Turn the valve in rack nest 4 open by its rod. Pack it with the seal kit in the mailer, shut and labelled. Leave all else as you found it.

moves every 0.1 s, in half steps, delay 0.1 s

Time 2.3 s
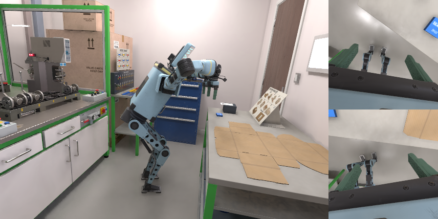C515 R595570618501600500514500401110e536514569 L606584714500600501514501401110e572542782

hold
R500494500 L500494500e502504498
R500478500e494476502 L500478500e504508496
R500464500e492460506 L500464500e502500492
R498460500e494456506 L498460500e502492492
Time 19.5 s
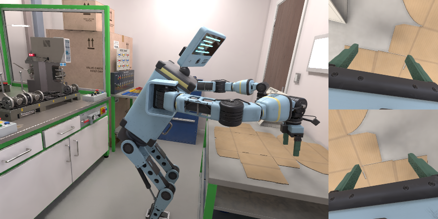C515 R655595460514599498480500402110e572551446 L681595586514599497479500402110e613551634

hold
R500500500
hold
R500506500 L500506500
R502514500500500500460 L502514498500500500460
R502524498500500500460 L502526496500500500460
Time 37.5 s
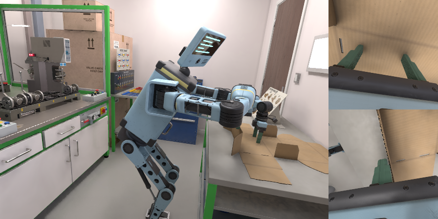C515 R609590512500600500598500479000e573552446 L654618539495600501478500403090e612562601

R465476471502520500500 L492414512498516496500
R475494452502528500527 L494406514500518496496
R483504440500532500500 L492408514500518498500
R485504438500534498521 L488412516498520498497e504452526
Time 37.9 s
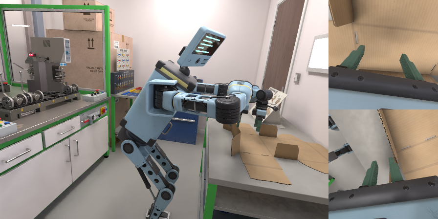C515 R603586504502600500593499462029e566546439 L653599541498600501467500406083e613554606

R483502440500536498500 L477434534498524496500
R483502442500534498521 L463460551500530496500
R485504444500532498500 L453484565500534498500
R487504446500530498519 L445498573502538500500
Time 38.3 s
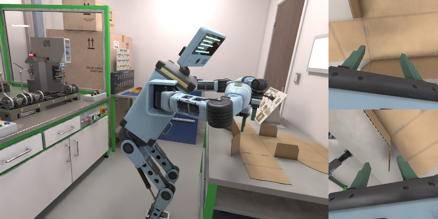C515 R599586491503600500580497440064e556547429 L647586550501600500448501414080e615547616

R489502458498524500500e466498477 L439506579502540500500e492498596
R492502474498514500500e478494486 L439506577500540498500e484482600
R496502490500506500500 L439506579500538498500
R500500498500502500500 L437506579502540500500
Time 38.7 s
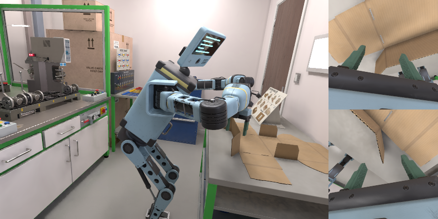C515 R597587483504600499570496428080e549547424 L634586566504600500426503433080e613546637

L439506577502540500500
L443506573500538500500
L453504561500530500500
L465504543500522500500
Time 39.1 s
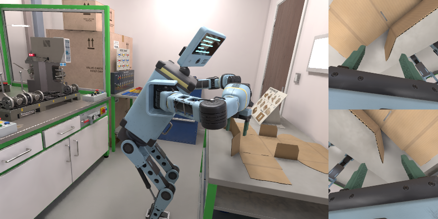C515 R598587483504600499569496428080e548547424 L621587582505600499410504457080e606548655

L482504520
L496502506
L500500500502500502500
hold
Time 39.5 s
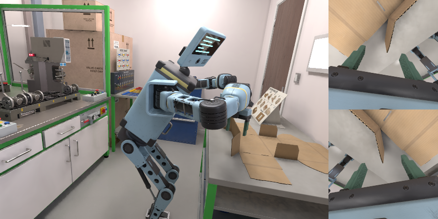C515 R598587483504600499569496428080e548547424 L618588586505600499407504463080e603549661

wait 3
R498500500
R496500500
hold
hold
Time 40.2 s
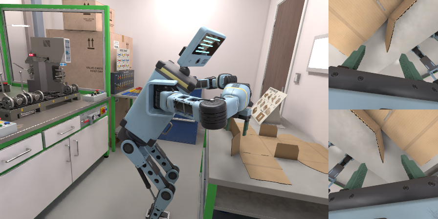C515 R597587483504600499569496428080e548547424 L618587586504600499407504463080e603548661

hold
R504510498 L502512500
R508522496500498500500 L502524498500498500500
R510536496 L502538498
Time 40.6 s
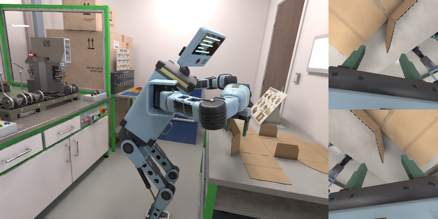C515 R598588483504600499569496428080e548548424 L618589586504600499407504463080e603549661

R508546496500498500500 L502548498500498500500e498516504
R504546498 L502546498
R502538500500500500460 L500536500500500500460
R500524500500500500460 L500522500500500500460
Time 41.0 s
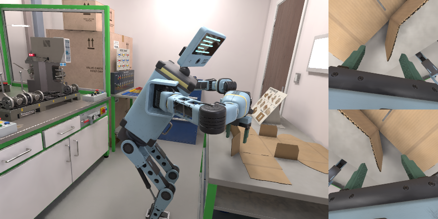C515 R599597483504600499570497429080e548552424 L618598586504600500408504462080e603552661

R500510500500500500460 L500508500500500500460
R500502500500500500460 L500500500500500500460
R500500500500500500460 L500500500500500500460
R500500500500500500470 L500500500500500500469
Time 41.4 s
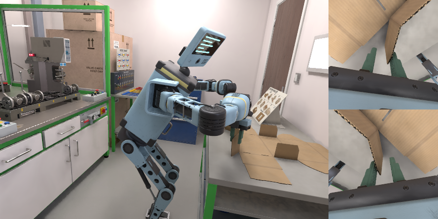C515 R599599483504600499570497429023e548553424 L618600586504600500408504462024e603554661

hold
R500500498500500500500
hold
L502502504500498500500
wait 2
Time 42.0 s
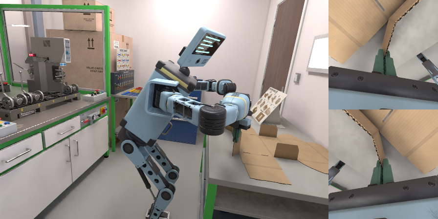C515 R599599483505600499571496430002e548553424 L618600585505600499407504463002e603554661

L502502504500500500500
R502502492500492500500 L508502506500508500500
R508502488500480502500 L516502508500522500500
R520502482500460502500 L528500510502542500500
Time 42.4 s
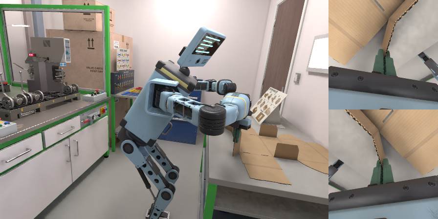C515 R600599483505600499574496433002e548553424 L619600585505600499405504468002e603554661

R530502477498442502500e504496502 L538500507502560500500
R538502477498430500500e506494504 L544500503502570500500
R542502481498426500500e512498508 L546500499502576498500
R546502487498424500500e518500512 L546500491502578498500
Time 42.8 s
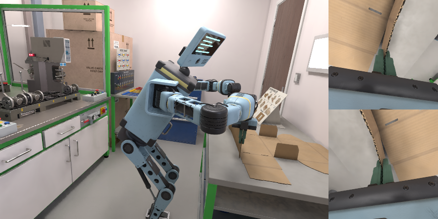C515 R606598479504600499596496473002e550552425 L627599586504600500401504514002e604554660

R546502493498424500500e520500514 L542500485502578498500
R546502499498424498500e524498518 L540500479502578498500
R544502507498422500500 L538500475502578498500
R542502513498422500500 L531500469502578496500
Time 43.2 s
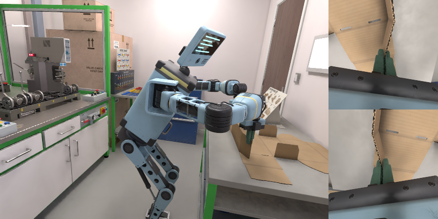C515 R616598479504600499596497529002e555552428 L636599582503600499425503566002e606553655

R540500519496422498500 L527498466502580496500
R536500525496422498500 L521498460504580496500e515492462
R533502529496422500500e533494529 L517500458504580496500e515490460
R527502536496424500500e531492529 L509500456502578498500e513494460
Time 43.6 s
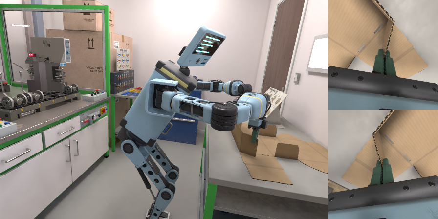C515 R624598484504600499564498577002e562552434 L641599574504600499473502596002e610552647

R523502538498426500500e526496528 L503500458502574498500e509496466
R515502532498440500500 L499500468502560498500
R508502524498456500500 L498500478502540498500
R502502512498476500500 L500500490500520498500
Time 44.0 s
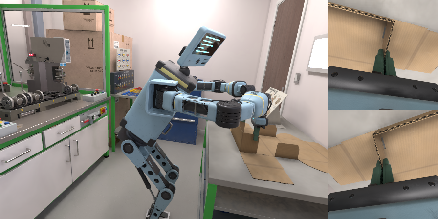C515 R628598491504600499520500598002e568551440 L641599566504600499521500598002e612551639

R502502504
R500502500500498500500 L502500500
hold
hold
R498502490500516500500 L502500510500486498500
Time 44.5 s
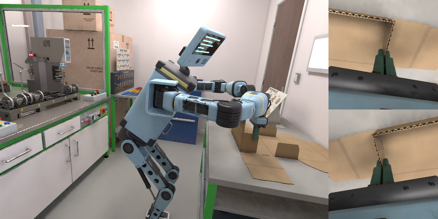C515 R628598493504600499513500599002e569551441 L641599565504600499526500597002e612552638

R494502478500534500500 L502500522498466500500
R487502468502554500500 L503500532498446500500
R481502462502568500500 L501502540498434500500
R477504462502570500500e472498472 L497502540496432500500e489500540
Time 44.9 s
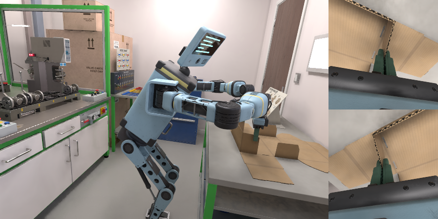C515 R626598488504600499543499590002e566552439 L642599571504600499495501600002e611552641

R477502468502560500515 L493502536498440500515
R482500476502548500500 L492500528498452500500
R486492484502536500526 L492492520498464500527
R488470488500528500500 L492470514498472500500
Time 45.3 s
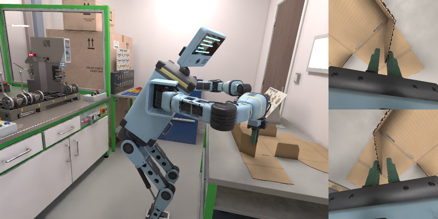C515 R622598482504600499576497565024e561552433 L640599577505600499455503589024e609552649

R486450492500524500500 L492450512498476502500
R482448496502534500500 L484446512500468502500
R474458498502546502495 L474458512500454502495
R464478501502560504500e486484488 L464478513500440504500e492484514
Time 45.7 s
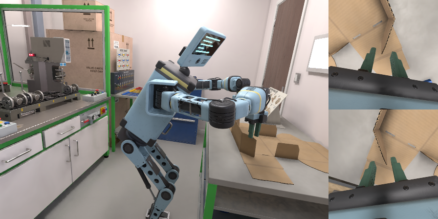C515 R619588480504600499589497545035e559549431 L637589580504600499435503576034e608549651

R456496505502570504489e480490486 L458496515500430506494e492490518
R454508505502572504500 L458508515500428506500e490502522
R458518505502566506497 L462518513500434504496e490510522
R472538502502546504500 L474538506500454504500e492516518
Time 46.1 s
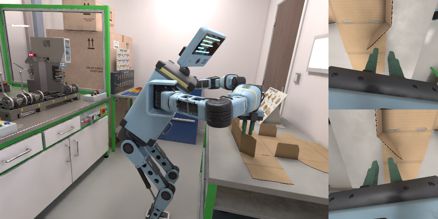C515 R609588481501600500600499496020e555547428 L629589583501600500406501535020e606547655

R490556502500522502500 L490556502500478502500
R506558502 L504558496500492502500
R518542506500500500512 L514544490500498500513
R522524510500500500500 L518524482
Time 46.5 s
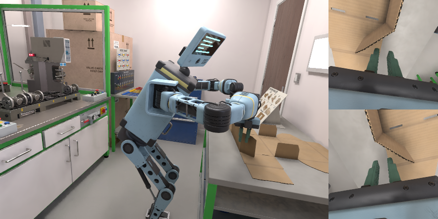C515 R608598482500600500598500480021e553551427 L627599583500600500402500520020e605552657

R524508516500500500522 L516508474500500500526
R524502528 L511502464
R523500534500500500514 L507500460500500500514
R519500542 L501500456
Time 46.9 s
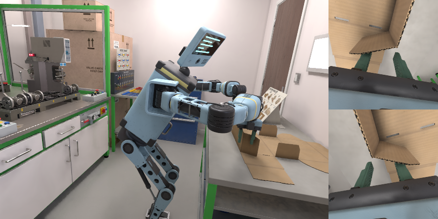C515 R613601486499600500598501480056e558553431 L630601577500600500402500520057e608554651

R517500544 L497500454
R515500546e528494528 L495500452
R511500544500500498493 L493500454500502500493
R507500544 L487500456
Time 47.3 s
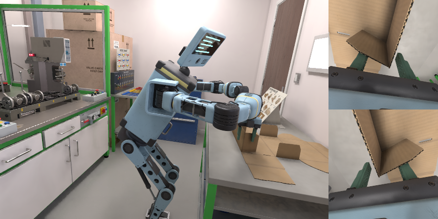C515 R617601495500600500598500480060e565553437 L630601567500600500402500519059e611554643

R503500544500500500480 L483500458500500500484
R497498540 L481500464
R493500536502498500480 L479500470498500500480e506494476
R490500526 L480500480
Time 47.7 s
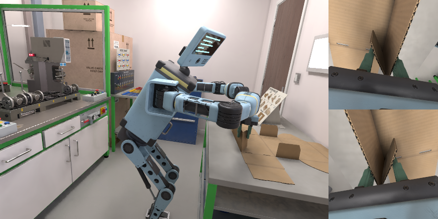C515 R617600504500600499598500480031e570553442 L626602559500600500402500520031e613554635

R490500518500500500490 L484498488500500500484
R494498510500500500490 L490498492
R498500506500500500493 L494500494
R500500506
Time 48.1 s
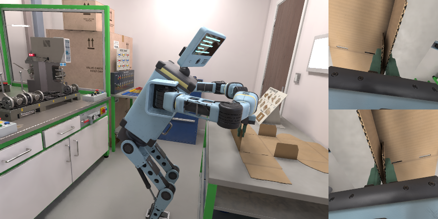C515 R615601507500600499598500480011e571553444 L623601557500600501402500519011e613553633

hold
R500500506502500500495 L498500496498502500490
R502500504
R504500498 L504498498
R508498492502500500522 L510498504500502500521
R512498478 L518496516
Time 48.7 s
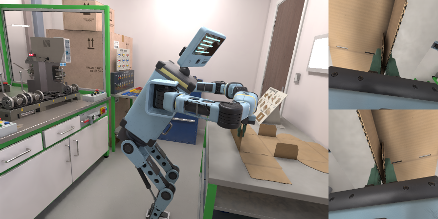C515 R615601507500600499598500480011e571553444 L623601557500600501402500519011e614553633

R511494466502500500529e488490486 L524494528498502500532
R507488460 L523488534
R501478460500500500513 L519480538498500500514
R495466460 L513466538500500500500
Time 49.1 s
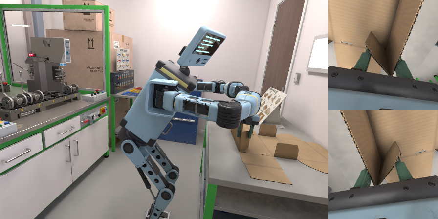C515 R617599501500600500598500480050e568552441 L628600562500600500402500520050e613552637

R495452466500502500500 L511452536500498500500
R502454478500510500500 L514454526500488500503
R512460490500524500504 L526462514498476498500
R526476508500546500500 L548478499496454496500
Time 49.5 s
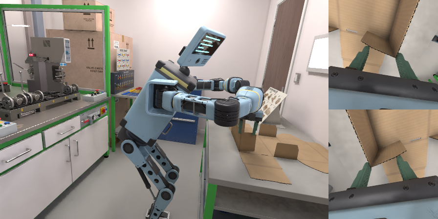C515 R617590494500600500597500477060e565548437 L631591569500600500401500516063e611549643

R538490523498566500500e529488531 L564494489494434496494
R547496531498576502500e535486541 L574502483492426496500e506496478
R549496533500578500500e535490543 L576502481492424494491e506492472
R549494531500578498500e531490543 L576500483492422494500e507494466
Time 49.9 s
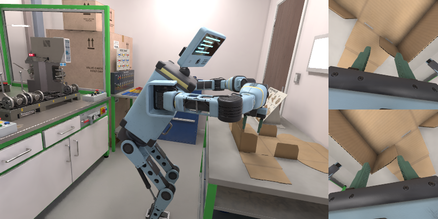C515 R624587498499600500578501438064e570545443 L643589567504600496404502473057e612548640

R547500531500578500504e531494545 L574504483492422494497e507500464
R547498531500578500500 L576502483492422494500e507498458
R545498531498576500500 L576502483494424494496e505498452
R545500533498574498500 L576504483494426494500e505498444
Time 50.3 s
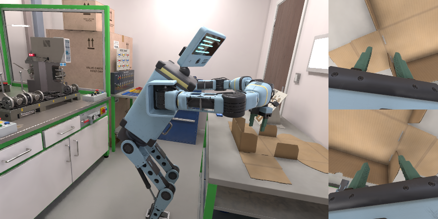C515 R634586505499600500530501405068e577543454 L660589564510599495435503424051e614547631

R541510535500566498509 L576508485494434494500e503502440
R531524537500542498500 L574512485496458494500e499500438
R519538542500520498500 L570518483498478496500
R511548538500510500513 L564520487498490498500
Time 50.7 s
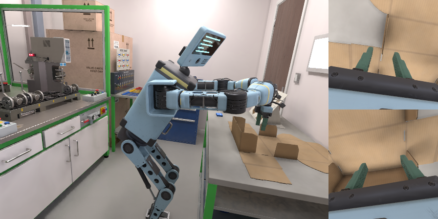C515 R643588513500600500485500401077e582543465 L676590561516599497476500403047e615546618

R508558528 L552516489498496498497
R504570518 L540514491500500498497
R500578506 L524510494502502498497
R498584502
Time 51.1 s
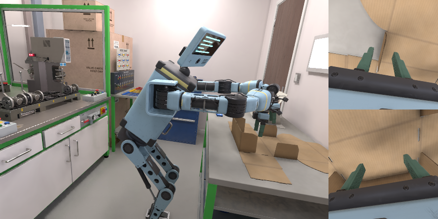C515 R644601519499600500480500402090e585550470 L687594559516599496481499402044e612546600

R500574500
R500554502e498524502
R500536500e498510500
R500526500
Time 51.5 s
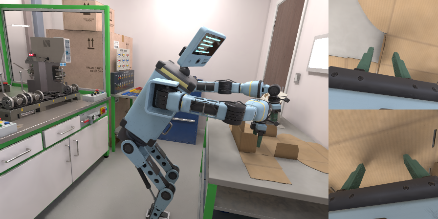C515 R644616519499600500480500402090e584558470 L689594558517598497480500402044e611546596

R500520500
R500522500
R500524500
hold
